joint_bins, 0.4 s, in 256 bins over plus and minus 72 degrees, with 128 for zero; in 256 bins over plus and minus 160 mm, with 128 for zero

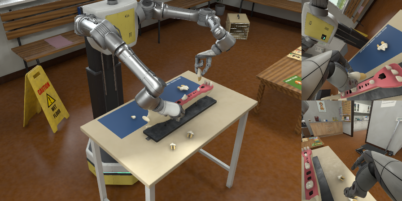R joints 101 41 -138 58 -154 -48 -54, 736 -185 206, -31 44 -84, 82 58 0, 39, tips 12 13 134, 16 88 136, 6 47 80, -11 43 72. L joints 68 54 -57 89 127 -95 -122, 599 183 239, 9 -40 -91, 97 25 -1, 9, tips 16 -33 134, 17 -67 135, 7 -48 67, -11 -47 60. Torso joints 805. Base. Camera 1480 -1030 1064, -60 56 -57, 69 72 -1

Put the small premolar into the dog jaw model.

108 107 127 97 113 126 121 96 128 128 128 128 128 128 128 128 128 128 128 128 123 125 127 113 127 115 96 0 128 128 128 128 128 128 128 128 128 128 128 128 127 128 128 128
